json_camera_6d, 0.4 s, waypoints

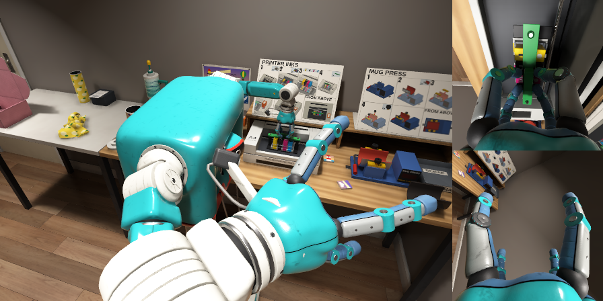R 130 43 296, 80 -27 53, 57 7 -82, 126, tips 0 -73 123, 72 0 123, 0 72 123, -72 0 123. L 281 -78 1309, 3 82 57, -49 -49 73, 31, tips 0 23 122, 21 0 122, 0 -22 122, -21 0 122. Base. Camera 1665, -1 -81 -58
{"right": {"position": [0.130, 0.043, 0.296], "rotation": [-0.185, -0.960, -0.210, 0.568, 0.070, -0.820], "gripper": 0.126, "thumb": [0.000, -0.073, 0.123], "index": [0.072, 0.000, 0.123], "middle": [0.000, 0.072, 0.123], "ring": [-0.072, 0.000, 0.123]}, "left": {"position": [0.281, -0.078, 1.309], "rotation": [-0.872, 0.305, -0.384, -0.489, -0.485, 0.725], "gripper": 0.031, "thumb": [0.000, 0.023, 0.122], "index": [0.021, 0.000, 0.122], "middle": [0.000, -0.022, 0.122], "ring": [-0.021, 0.000, 0.122]}, "base": [0.000, 0.000, 0.000]}

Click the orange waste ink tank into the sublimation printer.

{"right": {"position": [0.130, 0.043, 0.296], "rotation": [-0.186, -0.960, -0.209, 0.568, 0.069, -0.820], "gripper": 0.126, "thumb": [0.000, -0.073, 0.123], "index": [0.072, 0.000, 0.123], "middle": [0.000, 0.072, 0.123], "ring": [-0.072, 0.000, 0.123]}, "left": {"position": [0.281, -0.096, 1.297], "rotation": [-0.872, 0.307, -0.382, -0.489, -0.484, 0.726], "gripper": 0.048, "thumb": [0.000, 0.033, 0.124], "index": [0.033, 0.000, 0.123], "middle": [0.000, -0.033, 0.123], "ring": [-0.033, 0.000, 0.123]}, "base": [0.000, 0.000, 0.000]}
